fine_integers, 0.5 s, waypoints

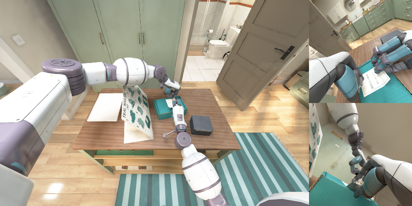R 628 -141 958, 90 -2 -44, 44 -2 90, 23, tips 21 37 153, 30 81 155, 6 81 155. L 720 -133 958, 1 0 -100, -23 97 0, 0, tips 30 -54 100, 26 -61 154, 8 -54 93. Base. Head 0 47. Camera 109 0 1546, 68 0 -73, 0 -100 0
62785,-14118,95772,15634,15102,9441,2294,2143,3746,15301,3029,8070,15510,565,8091,15468,71973,-13281,95804,-3639,31098,-56,0,3006,-5446,9981,2577,-6071,15364,835,-5415,9322,0,0,0,8,8210

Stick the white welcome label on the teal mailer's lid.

62863,-14025,95611,15648,15108,9422,2654,2143,3443,15351,3026,8093,15515,569,8068,15469,71717,-13040,93682,-3636,31163,-63,0,2989,-5489,9994,2575,-5892,15377,853,-5395,9339,1,1,-1,4,8209
